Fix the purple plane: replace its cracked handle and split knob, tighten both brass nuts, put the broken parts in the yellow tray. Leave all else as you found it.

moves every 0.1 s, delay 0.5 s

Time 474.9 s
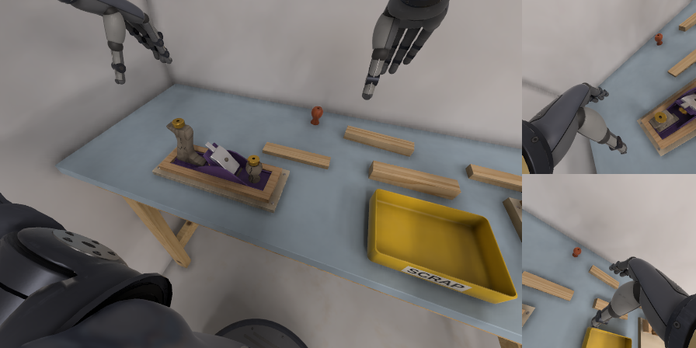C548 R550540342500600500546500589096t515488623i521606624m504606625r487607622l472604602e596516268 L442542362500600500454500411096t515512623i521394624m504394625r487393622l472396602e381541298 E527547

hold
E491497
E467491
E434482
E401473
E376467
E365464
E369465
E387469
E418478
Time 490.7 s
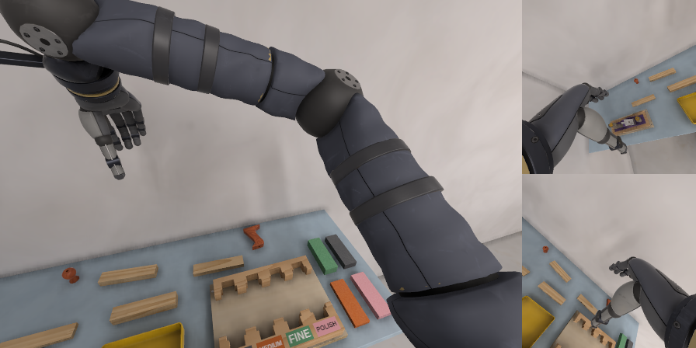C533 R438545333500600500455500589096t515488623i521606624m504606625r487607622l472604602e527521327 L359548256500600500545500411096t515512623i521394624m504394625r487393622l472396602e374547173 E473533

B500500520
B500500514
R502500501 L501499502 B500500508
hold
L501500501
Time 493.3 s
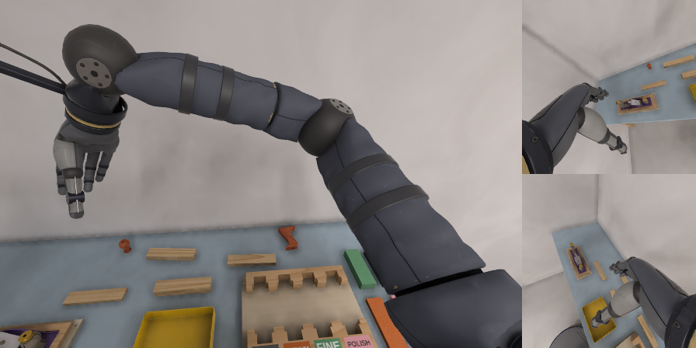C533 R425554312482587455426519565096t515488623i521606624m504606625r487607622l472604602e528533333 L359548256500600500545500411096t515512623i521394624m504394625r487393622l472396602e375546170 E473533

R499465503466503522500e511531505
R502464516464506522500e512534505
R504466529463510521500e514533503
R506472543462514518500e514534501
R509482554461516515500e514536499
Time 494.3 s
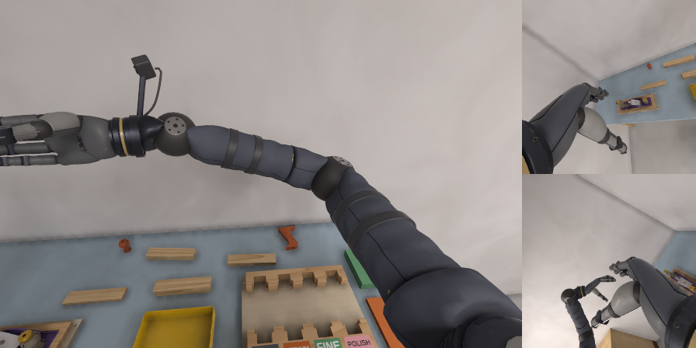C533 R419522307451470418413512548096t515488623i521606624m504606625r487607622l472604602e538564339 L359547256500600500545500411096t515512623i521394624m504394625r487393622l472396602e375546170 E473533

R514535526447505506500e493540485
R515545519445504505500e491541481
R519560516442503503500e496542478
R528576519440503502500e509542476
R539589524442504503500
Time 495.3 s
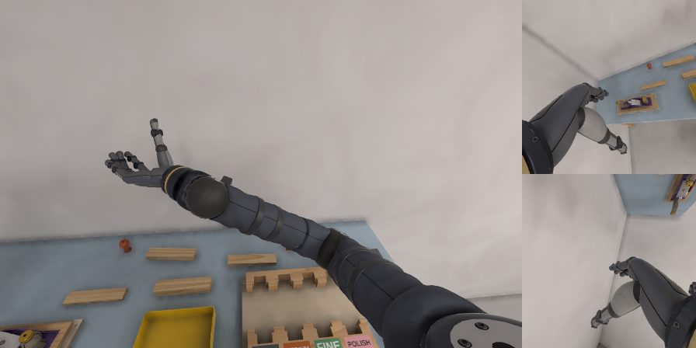C533 R437553356450445567424565497096t515488623i521606624m504606625r487607622l472604602e543605326 L359548256500600500545500411096t515512623i521394624m504394625r487393622l472396602e376546171 E473533

R556553500467514505500e547496480
R552544496470514504500e542492481
R547537494473513504500e537489484
R541530492476512503500e533487486
R536523491479511502500e527487488
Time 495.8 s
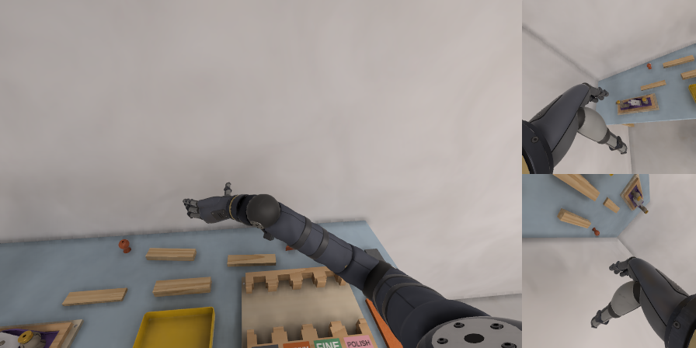C533 R468602369466517592415537462096t515488623i521606624m504606625r487607622l472604602e571615313 L359548256500600500545500411096t515512623i521394624m504394625r487393622l472396602e375547170 E473533

R531517491482510502500e523487489
R525514491485509502500e519488491
R520510492488508501500e515489494
R516507494490506501500
R511505496493504501500
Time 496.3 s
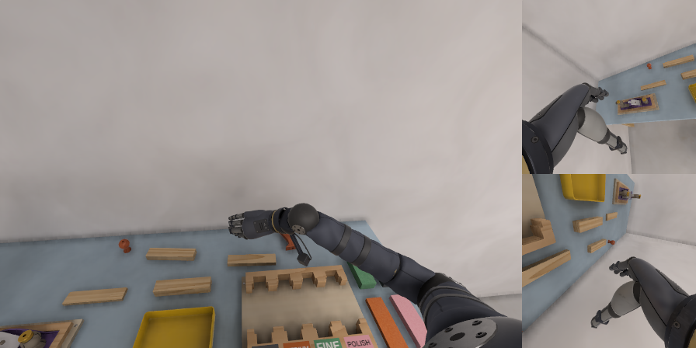C533 R496627367484563576405510471096t515488623i521606624m504606625r487607622l472604602e594610304 L359548256500600500545500411096t515512623i521394624m504394625r487393622l472396602e375546170 E473533

R507503498496502500500
R503501499498501500500
hold
hold
hold
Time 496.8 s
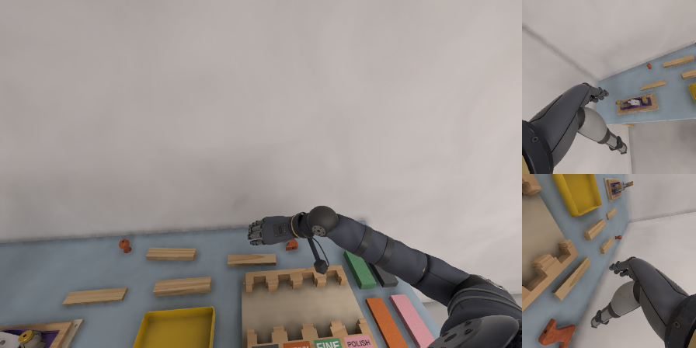C533 R509634361492581558401501485096t515488623i521606624m504606625r487607622l472604602e604604299 L359548256500600500545500411096t515512623i521394624m504394625r487393622l472396602e375547170 E473533

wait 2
Ri501500500r500489501l500498501
Ri502500500m501500500r500458494l502476507
Rm502500500r502436467l506446496
Ri502500500m502500500r503448447l507438468
Rr502476453l504461454
Rl502488462
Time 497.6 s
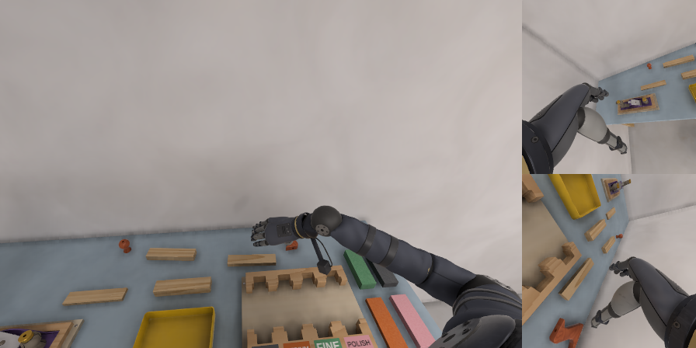C533 R511635361493583555401500487096t515488623i521606624m504606625r487607622l472604602e605603299 L359548256500600500545500411096t515512623i521394624m504394625r487393622l472396602e375547170 E473533

hold
Rr500500498
Rr500500498l500500498
Li501500500r500511501l500502501
Li502500500m501500500r500542494l502524507
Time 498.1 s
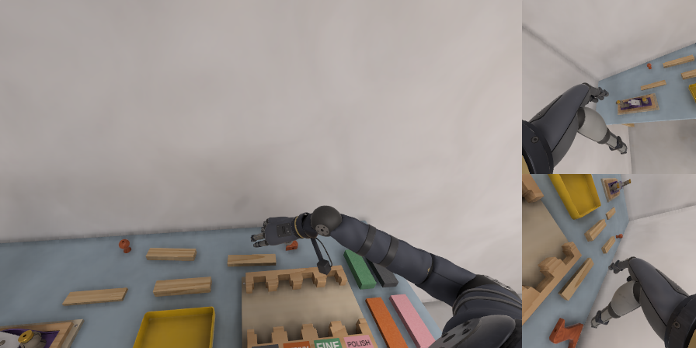C533 R511635361493583555401500487096t515488623i524605624m506606625r490540574l478538577e605603299 L359548256500600500545500411096t515512623i521394624m504394625r487393622l472396602e375547170 E473533

Lm502500500r502564467l506554496
Li502500500r503552448l507562468
Lr502523454l504539454
Lr501504475l502512462
hold
Rt500501500i500499500m500499500 Lt500499500i500501500m500501500r500500497
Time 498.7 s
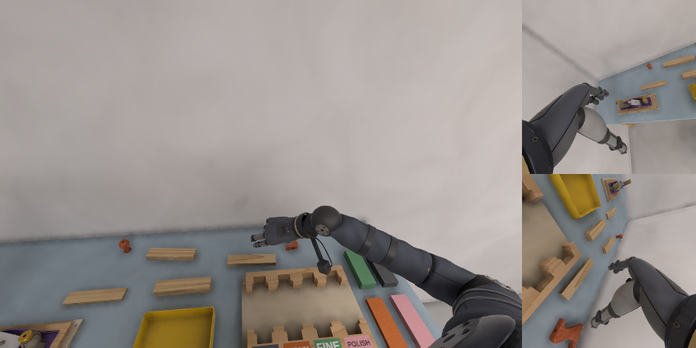C533 R511635361493583555401500487096t515488623i524605624m506606625r490540566l478539560e605603299 L359548256500600500545500411096t515512623i522395624m504394625r487409622l472402605e375547170 E473533

R506507506500498500500t500509501i500488501m500491500 L500512500500502500500t500491501i500512501m500509500l500500498
R515516516500495500500t500512501i500485501m500488500 L500532501500505500500t500489501i500515501m500512500
R523525526500492500500t500514501i500487500m500488500 L500549502500507500500t500485501i500513500m500512500
R527530532500490500500t500511500i500488500m500488500 L499558504500508500500t500487500i500504500m500512500e498578521
R529533535500489500500t500509500i500488500m500488500 L499562504500509500500t500494500i500505500m500505500e508573516
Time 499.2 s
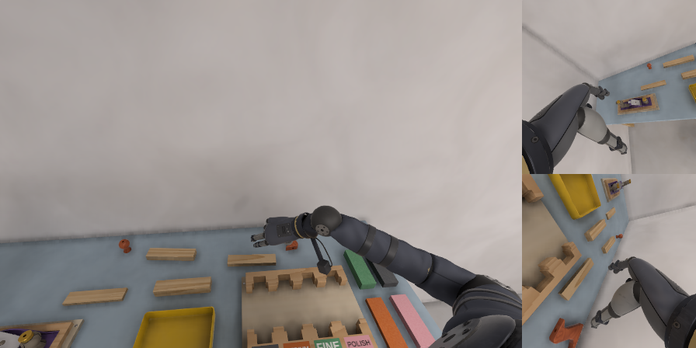C533 R511635361493583555401500487096t515488623i524605624m506606625r490540566l478539560e605603299 L359548256500600500545500411096t515512623i524395624m506394625r490460568l479461562e375547170 E473533

R530534535500488500500t500510500i500494500m500488500 L500563502499509500500t500496500i500504500m500505500
R528531531501489500500t500505500i500495500m500495500 L501562501499509500500t500495500i500502500m500501500
R524527528501491500500t500504500m500495500 L501561501500509500500t500486499i500504500m500505499r500500498l501499498
R517524523501493499500t500504500 L500560502500508500500t500496500i500503500m500502500r500500499l501500500
R509520517500495499500t500501500m500499500 L499557502500508501500t500503500i500501500
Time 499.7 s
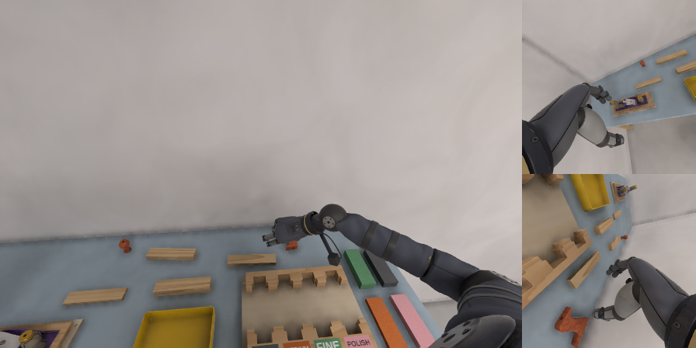C533 R520645370487583554403500476072t515503624i524588625m506592625r490540566l478539560e607601300 L359566257500600501537501407072t515496624i524410625m506408625r490460566l478461560e373573177 E473533

R504514510500497499500t500510499i499494499m500495499r500501499l501500498 L499549502500507501500r500500501
R502506504t500501500i500499500m500499500r500501500l501500500 L500540501500506500500
Rt500509499i500496500m500495499r500500499l501500499 L501525500
R501499500t500497500i500503500m500502500r500500501l500500501 L501510500500501500500
hold
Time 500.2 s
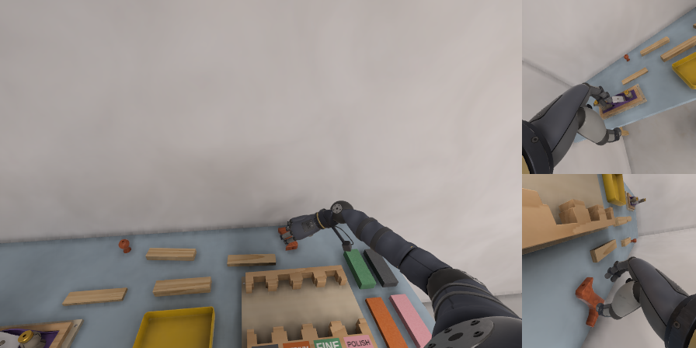C533 R532661387477583551409500459052t515512624i524579625m506580625r490540566l478539560e596607305 L359600258500600500521500402054t515485624i524416625m506415625r490460565l479461559e384603178 E473533

Ri500503500 L500499500
hold
hold
hold
hold
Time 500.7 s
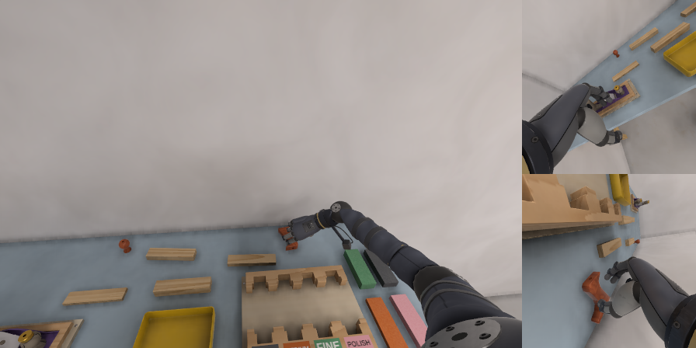C533 R533664389476583550410500457041t515519624i524576625m506576625r490540565l479539559e593608307 L359618259500600500512500401062t515491624i524415625m506414625r490460566l479461560e392611176 E473533

R497511507500499500500
R493522514500497500500t500505500i500496500m500497500
R492523513i500495500m500496500
R494516510500499500500t500505500i500495500m500496500
R497508505t500504500i500495500m500496500
Ri500495500m500496500
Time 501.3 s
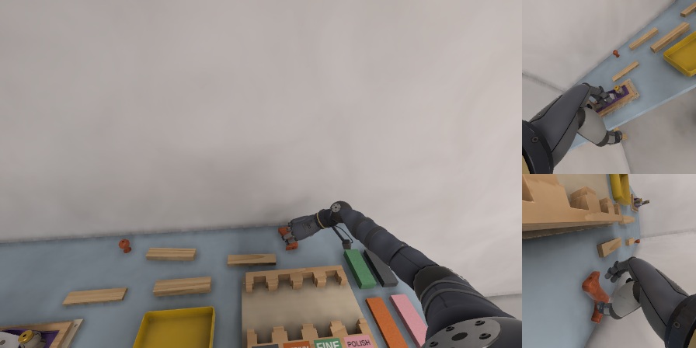C533 R533665390476583551410500457049t515515624i524579625m506579625r490540566l479539560e593608307 L359618259500600500512500401062t515491624i524415625m506414625r490460566l479461560e392611176 E473533

R501500499t500503500i500496500m500496500
Rt500503500i500496500m500496500
Rt500503500i500496500m500496500
Rt500503500i500496500m500496500
Rt500503500i500495500m500496500
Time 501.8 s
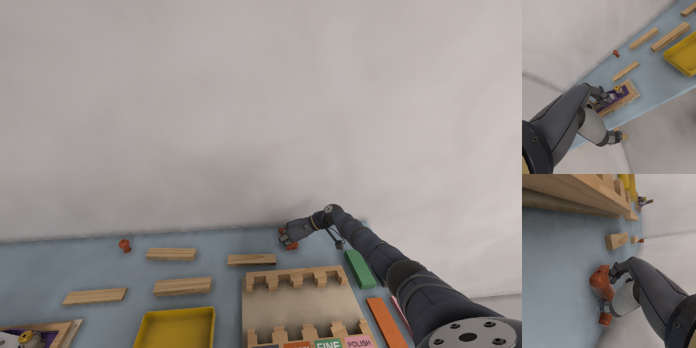C533 R530673395474583549411500454037t515521624i524572625m506574625r490540566l479539560e582611312 L359618259500600500512500401062t515491624i524415625m506414625r490460566l479461560e392611176 E473533

Rt500501500i501500500m500496500
Ri500499500m501500500
Rt500509498i499496499m500497499r500500499l500500499
Rt501518495i499491497m500494497r500500497l501500497
Rt502523493i499489496m499490496
Rr500500497
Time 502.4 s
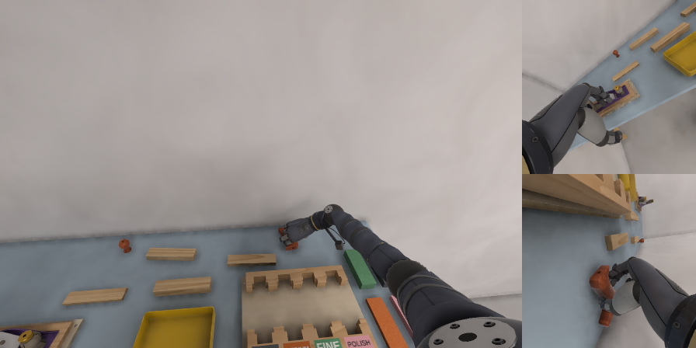C533 R530673395474583550411500454027t515524624i524566626m506567625r490540566l479539560e582611312 L359618259500600500512500401062t515491624i524415625m506414625r490460566l479461560e392611176 E473533

R500497500t501515496i499492498m500493498r500500497l501501497 L501500501
R499486499 L506500505500501500500
R496472497497502500500r500500497 L512500510
R484465488488509498500r500500497l500500498 L518500515500501500500
R473465479478515496500t502517496i498491498m499492497l500500498 L521500518500501500500
R466469474474518497500t502519495i498490498m499491497r500501497l500500498 L523499520500502500500
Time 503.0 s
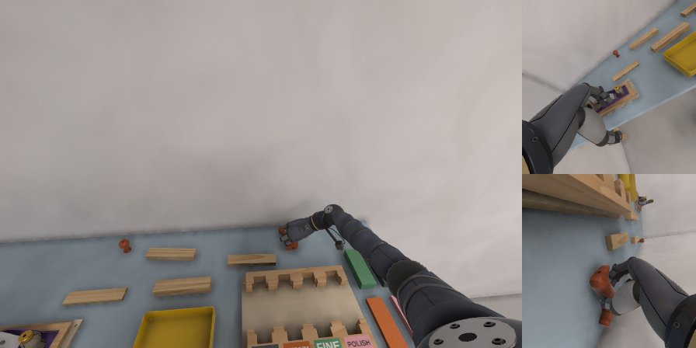C533 R530673395474583550411500454024t515526624i524565625m506566625r490540563l479539557e582611312 L359618259500600500512500401062t515491624i524415625m506414625r490460566l479461560e392611176 E473533

R464471472472519499500t502521494i498488497m499490496l500501498 L523500521
R464473471472519502500 L523500521500501500500
R465473472472518504500i499488496r500501499e494497506 L525500521501502500500
R466474472473518506500l500501499 L525499521
R467473471473519508500 L524499521500502500500
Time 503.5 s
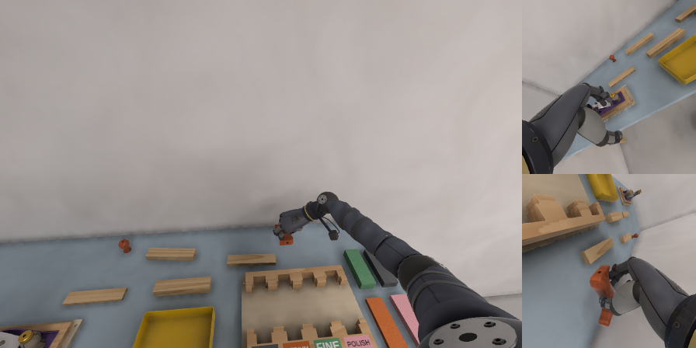C533 R522659388484593534405495469024t515526624i524565625m506566625r490540559l479540553e587607313 L367618266500600500510500401062t515491624i524415625m506414625r490460566l479461560e390611179 E473533

R467474470473519510500r499501499 L524500520
R468475471475519512500 L523500520500501500500e500507522
R469476471476519514500 L522500518501501500500
R469477470477518515500 L520500517501502500500
R470476469478518517500 L518500515
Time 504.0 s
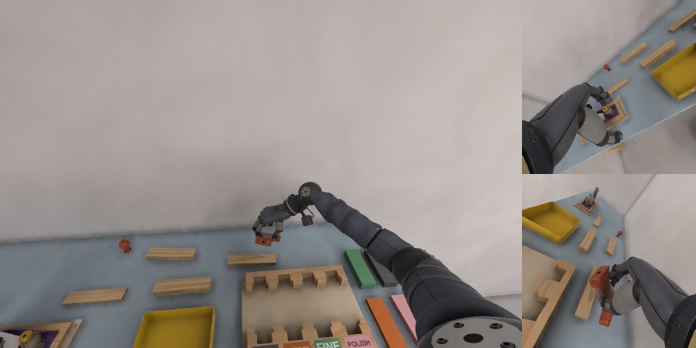C533 R504644371483598489402483508024t515526624i524565625m506566625r490542557l478541551e585605316 L381618278500600500507500400062t515491624i524415625m506414625r490460566l479461560e388611186 E473533

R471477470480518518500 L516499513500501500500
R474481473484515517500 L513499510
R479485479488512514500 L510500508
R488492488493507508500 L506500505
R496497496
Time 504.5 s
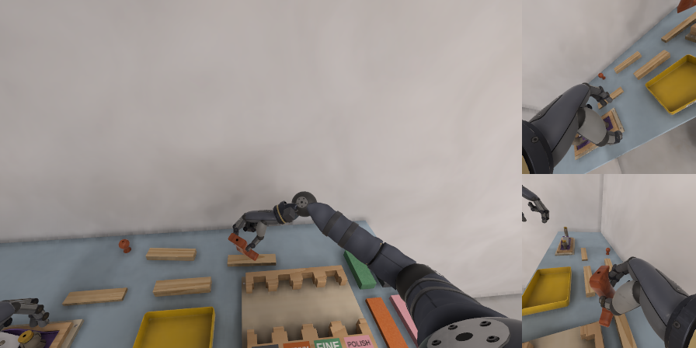C533 R485630353451577459417474550024t515526624i524565625m506566625r490542556l478542551e586611310 L392618288499600500505500400062t515491624i524415625m506414625r490460566l479461560e387614197 E473533

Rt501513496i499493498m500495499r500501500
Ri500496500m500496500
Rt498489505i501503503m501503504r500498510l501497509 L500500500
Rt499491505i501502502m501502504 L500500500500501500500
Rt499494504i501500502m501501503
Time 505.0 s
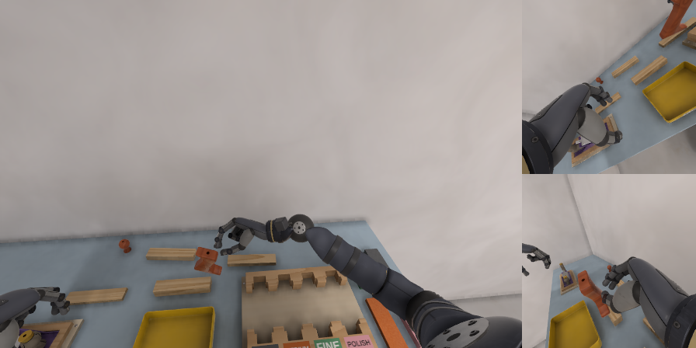C533 R474622343427553458437471572001t517542620i523556623m506558622r490542556l478542551e587619299 L398617292499600500504500400062t515491624i524415625m506414625r490460566l479461560e388615204 E473533

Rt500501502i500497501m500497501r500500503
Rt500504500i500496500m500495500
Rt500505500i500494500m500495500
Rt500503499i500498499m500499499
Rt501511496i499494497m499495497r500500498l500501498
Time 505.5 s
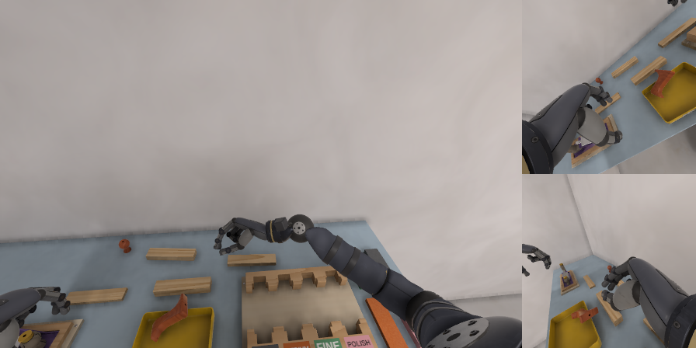C533 R474622342427554458437471572005t515537623i523557625m506558625r490540565l479539559e587619299 L398618292500600500503500400062t515491624i524415625m506414625r490460566l479461560e388615204 E473533

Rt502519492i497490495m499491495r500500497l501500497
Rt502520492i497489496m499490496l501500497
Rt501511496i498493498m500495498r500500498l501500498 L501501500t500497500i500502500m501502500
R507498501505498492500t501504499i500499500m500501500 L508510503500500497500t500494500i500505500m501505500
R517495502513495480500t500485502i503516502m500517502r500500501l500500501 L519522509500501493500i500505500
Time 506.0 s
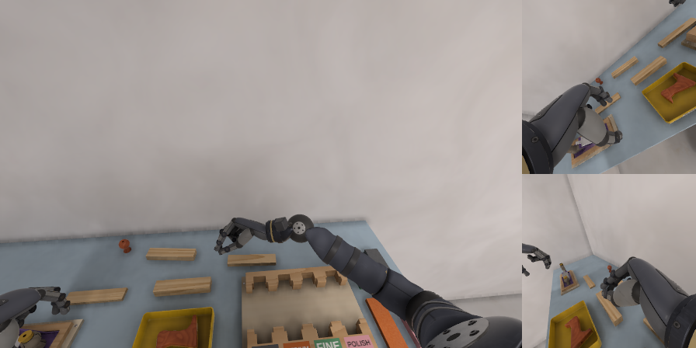C533 R474622342427554458437471572000t515541624i524552625m506553625r490540566l479539560e587619299 L398618292499600500503500400062t515491624i524415625m506414625r490460566l479461560e388615204 E473533

R523493502517493473500t500467502i503530502m500528502r500500502l500500502 L529532513500501490500i500505500m500505500
R524493503518493472500t499464501i500531500m500531501 L534538515500501489500t500494500r500500499l500500499
R524494502520494472500t500475499i499522498r500500502l500500502 L535541516501502488500t500501500i500501500m500501500r500501500l500500499
R523495501521494472500t500490499i498509498 L535541516501502488500t500501500m500501500r500501500l500499500
R523495501520493473500m500503499 L536541516500502488500t500502500r500500501l500500501e530521504
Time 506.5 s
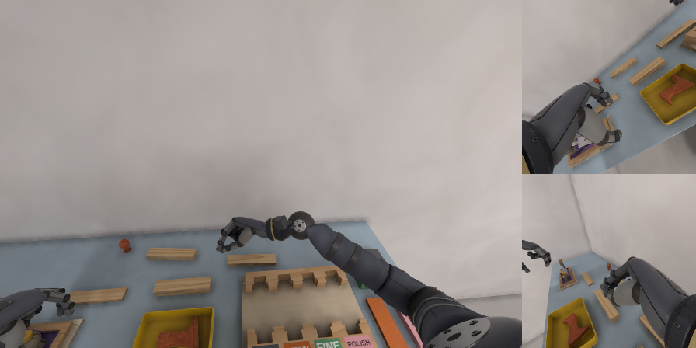C533 R476621343433562459433473569000t515544623i524552626m506552625r490540563l479539556e588617301 L400621294503600500503500400055t515488624i524418625m507417625r490460566l479461560e389616204 E473533

R522495501520493475500 L536541516500502488500r500499500
R516497501514495483500 L534539516500501489500
R507499501506498493500 L530536513500501490500
R501500500 L524529509501501492500
L517523506501501495500
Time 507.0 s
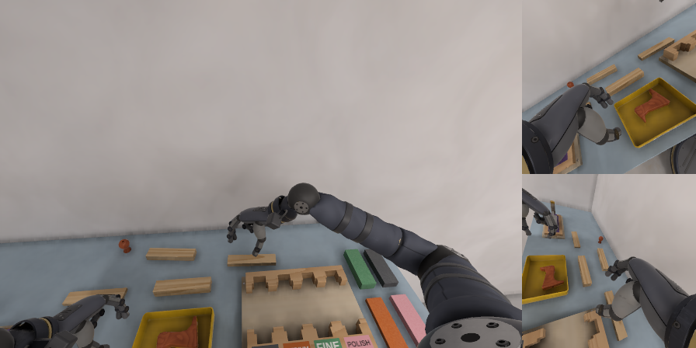C533 R490620345479597484416491553062t515508624i525585625m506585626r490540566l479539559e594600313 L419641302524597500500500400050t515486624i524421625m507421625r490461566l479461559e401627205 E473533

L509515503500500498500
L503506501
hold
hold
hold
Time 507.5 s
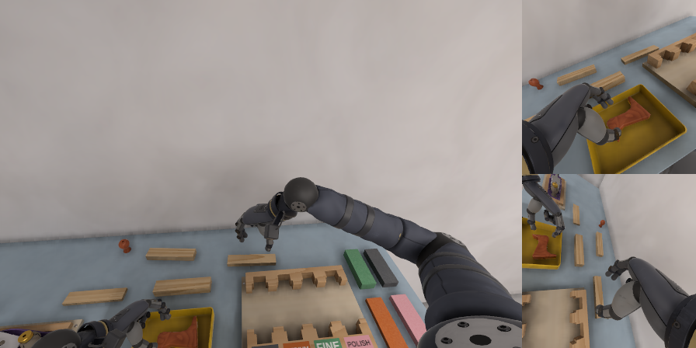C533 R497619346500600500412500547062t515508625i524585625m506586625r490540566l479539559e593595317 L436660309541591499497500400049t515486624i524421625m507421625r490460566l479461560e414634208 E473533

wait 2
L505512499
L511523499t500496500i500504500m500504500
L512524499t500495500i500505500m500505500
L509518499t500495500i500505500m500505500
L504510499t500496500i500505500m500505500
L501503500t500496500i500505500m500505500
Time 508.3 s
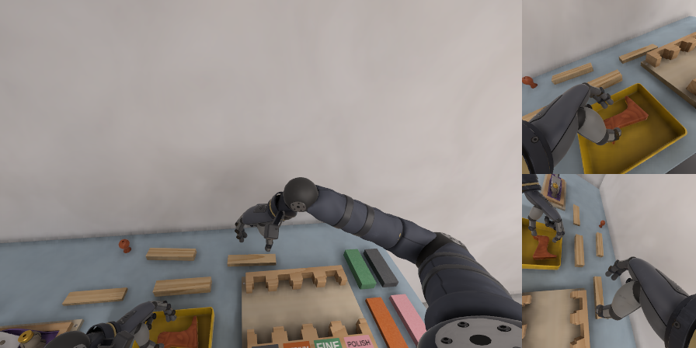C533 R497619346500600500412500547062t515508625i524585625m506586625r490540566l479539559e593595317 L437663309542591499497500400049t515486624i524421625m507421625r490460566l479461560e416635208 E473533

Lt500496500i500505500m500505500
Lt500496500i500505500m500505500
Lt500496500i500505500m500505500
Lt500496500i500505500m500505500
Lt500501500i500501500m500505500
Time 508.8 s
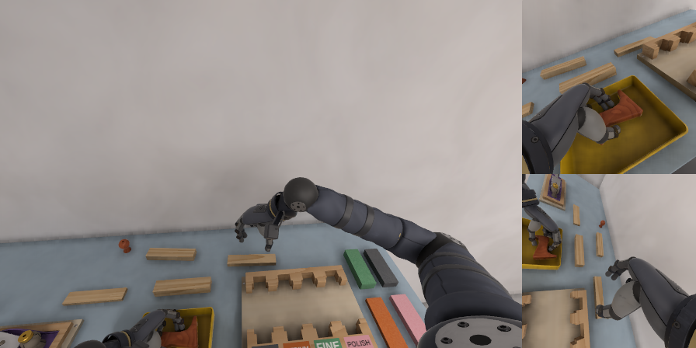C533 R497619346499600500412500547062t515508625i524585625m506586625r490540566l479539559e593595317 L442673309542591499497500400039t515481624i524427625m507427625r490460566l479461560e420637206 E473533

Lt500496499i500502499m500502499
Lt501487497i499506498m499505498r500500498l500500498
Lt502477494i499510497m499507496r500500497l501500497
Lt502476493i498511497m499510496
Li498512497r500500497l501499497
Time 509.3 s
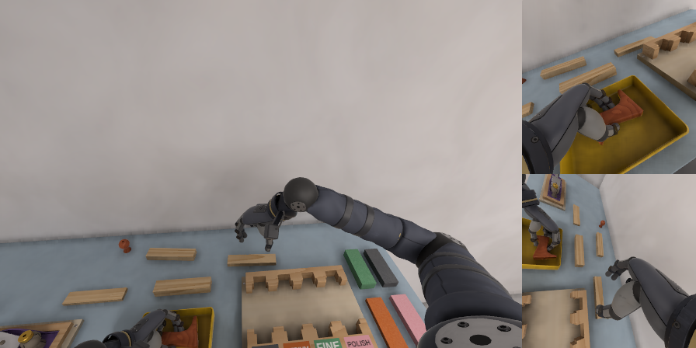C533 R497619346500600500412500547062t515508625i524585625m506586625r490540566l479539559e593595317 L442673309542591499497500400027t515476625i524433626m507434625r490460566l479461560e420637206 E473533

L500498500m500511496r500500497
L500486500l501500498
L499471500r500500497l500500498
L494457500
L488448501r500499497l500500498e486494512
L478445502
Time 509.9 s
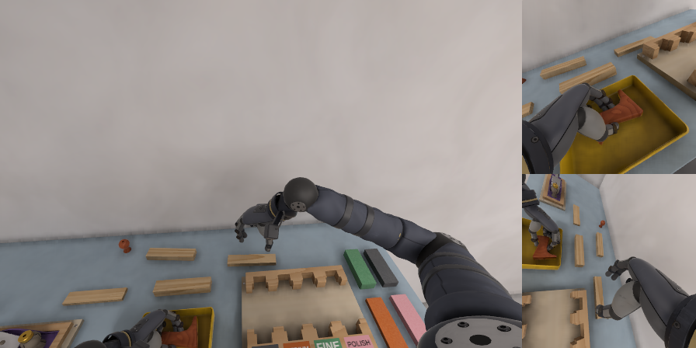C533 R497619346500600500412500547062t515508625i524585625m506586625r490540566l479539559e593595317 L442673309542591499497500400024t515474624i523435625m506435625r490460563l479461557e420637206 E473533

L471448503500500499500r500499498l500499498
L469452503
L471455502
L476462502r499499499l500499499
L481470501
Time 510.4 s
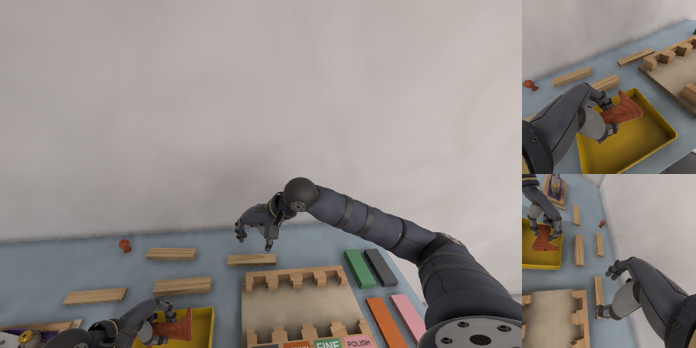C533 R497619346499600500412500547062t515508625i524585625m506586625r490540566l479539559e593595317 L439656309542591499497500400024t515474624i523435625m507435625r490460559l479460554e416635209 E473533

L490484501
L496495500
L500500500
hold
B500500501
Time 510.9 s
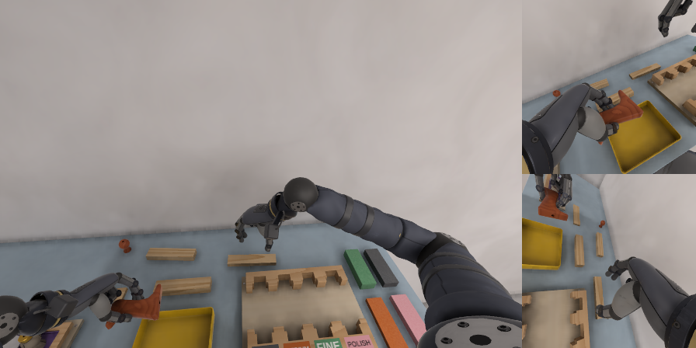C533 R497619346500600500412500547062t515508625i524585625m506586625r490540566l479539559e593595317 L424630310542591499497500400024t515474624i523435625m507435625r490459557l478459552e404627218 E473533

B500500504
B500500511
B500500519
B500500527
R499500499 B500500534
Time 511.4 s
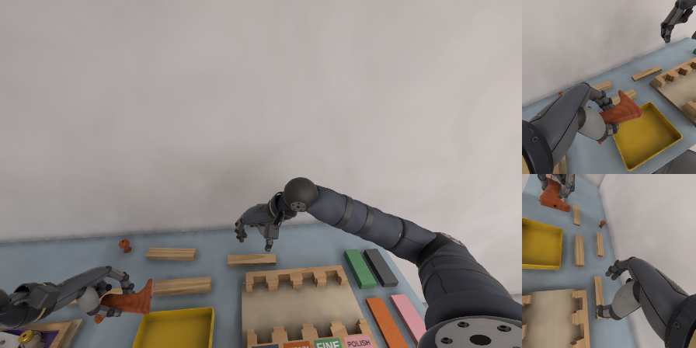C533 R497619346500600500412500547062t515508625i524585625m506586625r490540566l479539559e593595317 L422626311542591499497500400024t515474624i523435625m507435625r490458556l478459551e401625219 E473533

R499500499 L499499499 B500500542
L499499499 B500500548
B500500554
R499500500 L499500499 B500500560
B500500565
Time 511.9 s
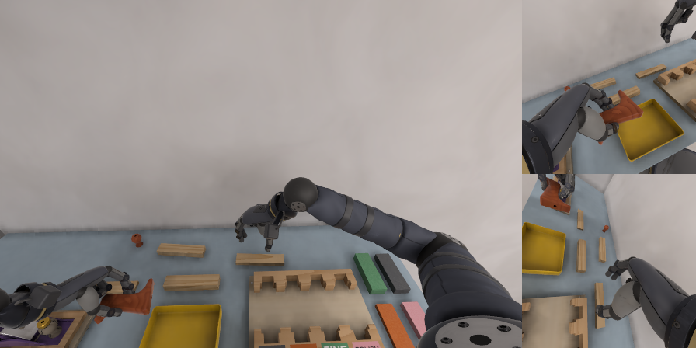C533 R497619346499600500412500547062t515508625i524585625m506586625r490540566l479539559e594595316 L422626311542591499497500400024t515474624i523435625m507435625r490458556l478459551e401625221 E473533

R499499499 B500500570
R499499499 B500500574
B500500577
L500500499500499500500 B500500579
B500500582
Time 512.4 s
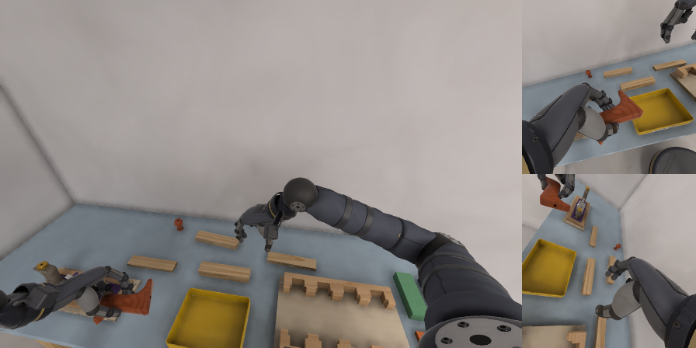C533 R496619346499600500412500547062t515508625i524585625m506586625r490540566l479539559e595595315 L421626310542591499497500400024t515474624i523435625m507435625r490458556l478459551e401625222 E473533

B500500584
B500500584
B500500583
B500500583
B500500581
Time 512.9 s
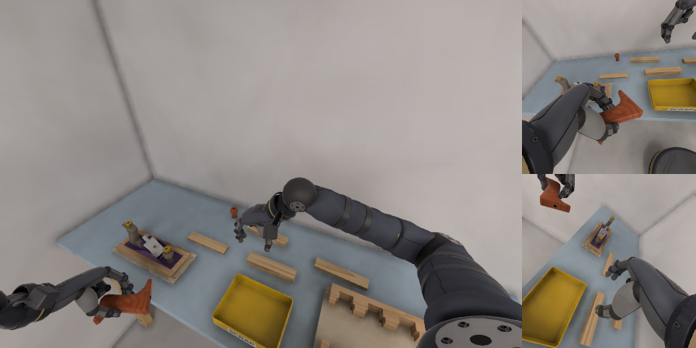C533 R496619346500600500412500547062t515508625i524585625m506586625r490540566l479539559e595595315 L421626310542591499498500400024t515474624i523435625m507435625r490458556l478459551e401625222 E473533

B500500579
B500500575
B500500572
B500500567
B500500562
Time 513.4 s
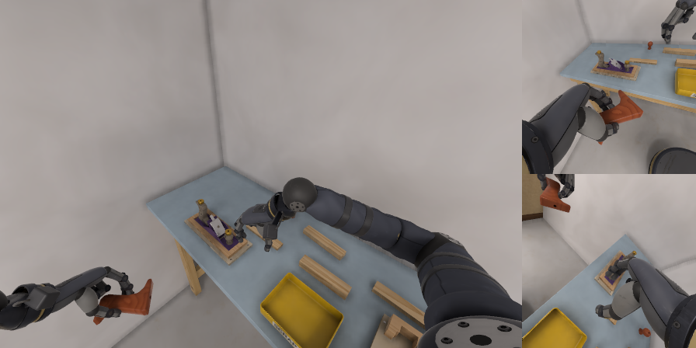C533 R496619346500600500412500547062t515508625i524585625m506586625r490540566l479539559e595595315 L421626310542591499498500400024t515474624i523435625m507435625r490458556l478459551e401625222 E473533

B500500556
R501500500 L501499500 B500500550
B500500543
B500500536
R501500500 L501500501 B500500530
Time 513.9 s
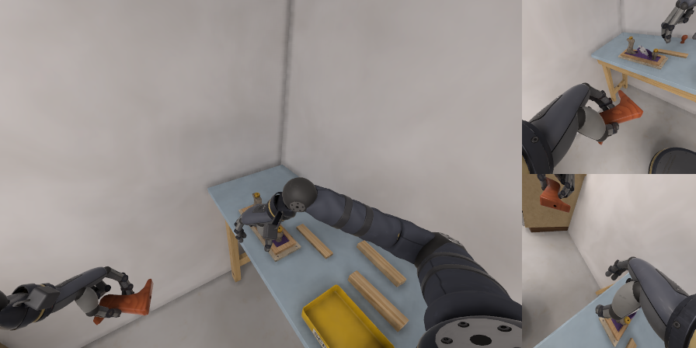C533 R496619346500600500412500547062t515508625i524585625m506586625r490540566l479539559e595595316 L421626310543591499498500400024t515474624i523435625m507435625r490458556l478459551e401625221 E473533

L501500501500501500500 B500500522
R501500500 B500500514
R502500500 L501499500 B500500506
B504500502
B511500500
